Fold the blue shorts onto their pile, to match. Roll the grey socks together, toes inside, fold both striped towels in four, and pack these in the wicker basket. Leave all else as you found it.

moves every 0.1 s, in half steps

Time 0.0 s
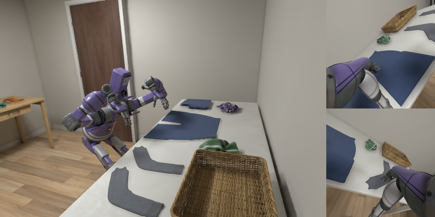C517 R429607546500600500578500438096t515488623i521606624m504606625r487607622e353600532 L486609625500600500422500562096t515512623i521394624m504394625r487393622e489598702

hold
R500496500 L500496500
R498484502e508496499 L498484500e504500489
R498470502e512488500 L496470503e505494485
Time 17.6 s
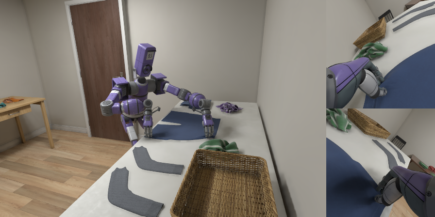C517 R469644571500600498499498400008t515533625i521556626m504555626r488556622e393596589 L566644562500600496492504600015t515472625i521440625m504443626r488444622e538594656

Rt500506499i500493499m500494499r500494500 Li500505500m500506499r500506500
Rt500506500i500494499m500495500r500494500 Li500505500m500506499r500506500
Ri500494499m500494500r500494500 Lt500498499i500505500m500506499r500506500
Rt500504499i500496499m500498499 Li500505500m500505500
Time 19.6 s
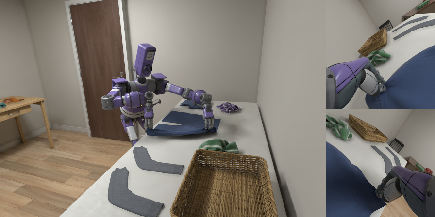C517 R471629577500600496499496400000t515544623i521548625m505550626r488547622e398584587 L568632566500599486500514599000t515464624i522451625m503453625r488453622e548595667

R512460530e522454498 L508472521490506500500
R509468527498500500500e520456500 L507476519492506501500
R508478521e516464501 L505486515494504501500
R504484511e511474502 L504490509
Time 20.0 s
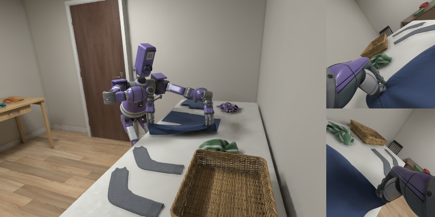C517 R473622582500600494499494400000t514544623i521548625m505550627r488547622e401575587 L569627570499598480504520598000t516464624i522451625m503453625r488453622e552596673

R503496506 L501498504498502500500
L500498500500502500500
R500500500
hold
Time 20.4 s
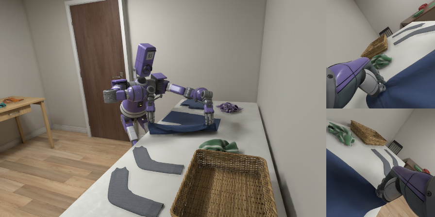C517 R473622583500600495499495400000t514544623i521548625m505550627r488547622e402574587 L569627571499598479505521598000t516464624i522451625m503453625r488453622e552596674

hold
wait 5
R503492508
R507482517e513478502 L502500500498502500500
R512470530498500500500e521456504 L502500502496502501500
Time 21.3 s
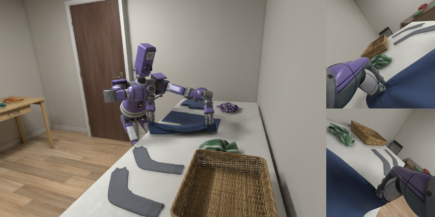C517 R474620585500600495499495400000t514544623i521548625m505550627r488547622e403572587 L569627571499598479505521598000t516464624i522451625m503453625r488453622e552596674

R513464538e528446509 L500500502494502501500e503502504
R516460542498500500500e531442513 L500498502494504501500e504504509
R515460540e529440515 L500502502494504501500
R515458540498500500500e530440519 L500502502496504499500
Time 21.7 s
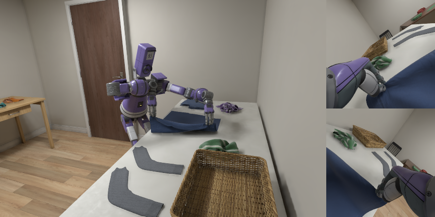C517 R477612593500600493499493400000t514544623i521548625m505550627r488547622e409561589 L569627571497597475507525597000t516464624i522451625m503453625r488453622e552597675

R515456540e531440523 L500498500496504499500
R516458542e529440525 L500498500494504501500
R515460540500500500500 L500498500494502501500
R513464536498500500500 L500500500496502501500
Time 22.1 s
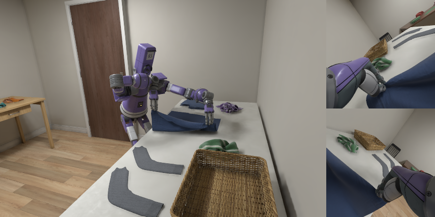C517 R480604601500600492499492400000t514544623i521548625m505550627r488547622e415549594 L569626571497596472509528595000t516464624i522451625m503453625r488453622e553598676

R512468530e522466520 L500500500496502501500
R508474523e514462522 L500500500496502501500
R507482517e507468519
R504492509
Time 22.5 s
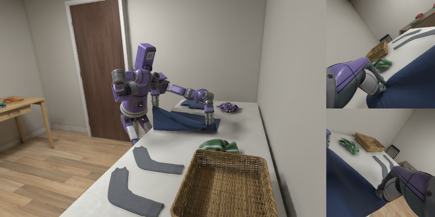C517 R482598606500600491499491400000t514544623i521548625m505550627r488547622e418542598 L569626571496595469511531595000t516464624i522451625m503453625r488453622e553599677

hold
hold
hold
hold
B497503500
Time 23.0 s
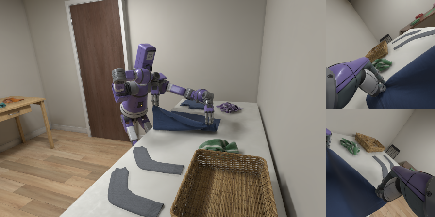C517 R482598607500600491499491400000t514544623i521548625m505550627r488547622e419542598 L569626571496595470510531595000t516464624i522451625m503453625r488453622e553599677

B493508500
B488514500
B484520500
B479525500
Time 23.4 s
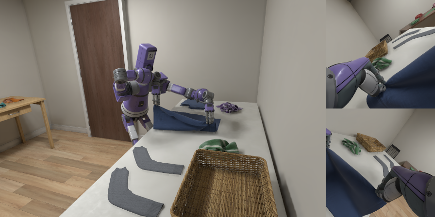C517 R484598613500600492499492400000t514544623i521548625m505550627r488547622e421542604 L572626577496595470510531595000t516464624i522451625m503453625r488453622e555599683

B476529500
B473533500
L500500502 B471536500
B470537499
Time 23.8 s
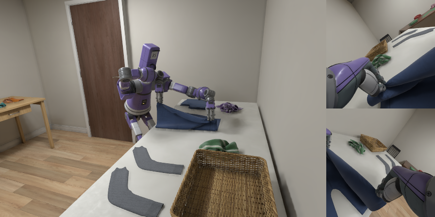C517 R490598629500600492499492400000t514544623i521548625m505550627r488547622e427542620 L578626593496595470510531595000t516464624i522451625m503453625r488453622e561599699

B469538499
B469538500
B469537500
B471534500
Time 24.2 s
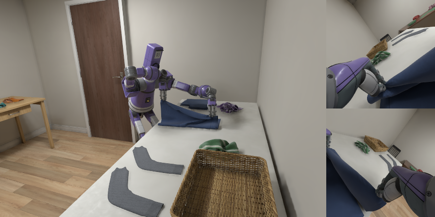C517 R498598648500600491499491400000t514544623i521548625m505550627r488547622e434542639 L585626612496595469511531595000t516464624i522451625m503453625r488453622e568599718

B473532500
B476529500
B480525499
B484520499
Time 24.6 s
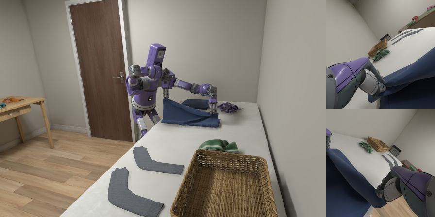C517 R503598663500600491499491400000t514544623i521548625m505550627r488547622e439542654 L590626627496595469511531595000t516464624i522451625m503453625r488453622e574599733

B488515500
B492509500
hold
hold
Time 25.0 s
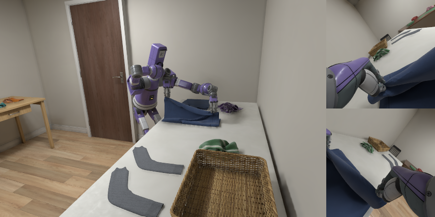C517 R505598668500600491499491400000t514544623i521548625m505550627r488547622e441542659 L592626632496595469511531595000t516464624i522451625m503453625r488453622e576599738

hold
hold
hold
hold
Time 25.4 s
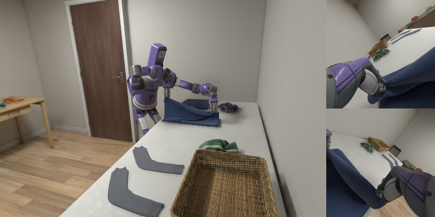C517 R505598668500600491499491400000t514544623i521548625m505550627r488547622e441542659 L592626631496595470511531595000t516464624i522451625m503453625r488453622e576599738

hold
hold
R503506508498500500500 L500502502498502500500
R507514517 L503504504496502503500
R511524528496502503500 L505508505494504503500
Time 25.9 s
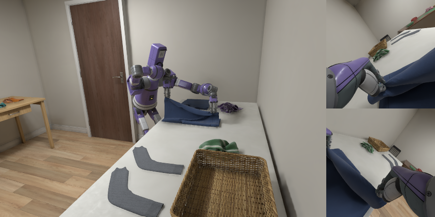C517 R505599669500600491499491400000t514544623i521548625m505550627r488547622e443542660 L592627632495595469511532594000t516464624i522451625m503453625r488453622e576600738

R513530538495502505500 L505508507494506503500
R516534542493502505500 L505510507492506503500
R515536540494502503500 L505512507493506505500
R515538536494502503500 L505512507493506505500
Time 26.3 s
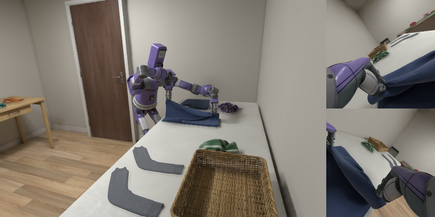C517 R508606677497599486497486401000t514544623i521549625m505550627r488547622e454543663 L593629633491593464514537592000t516464624i522451625m503453625r488453622e576602739

R513540536494502503500 L503514508493506505500
R514540534494502503500e554502531 L505514507492506503500
R514540532495502505500 L505514507492506503500
R512542530492502503500e553526523 L503514508492506503500
